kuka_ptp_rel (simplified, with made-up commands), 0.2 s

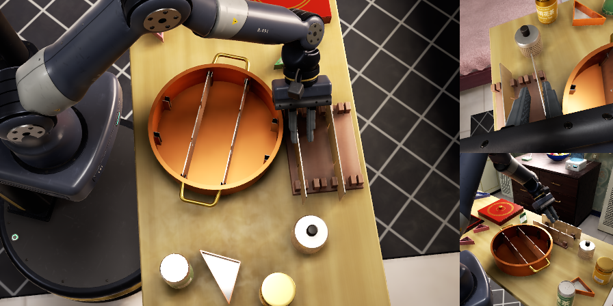R joints -30 54 72 -45 70 -57, 570 123 902, 23 -64 -74, -94 -34 0, 22. Torso joints 495. Base. Camera 533 -312 2042, -8 30 -95, 97 24 0

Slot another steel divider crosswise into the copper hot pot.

PTP_REL {A1 -0.02, A2 2.51, A3 -0.05, A4 -0.68, A5 -1.72, A6 1.91}
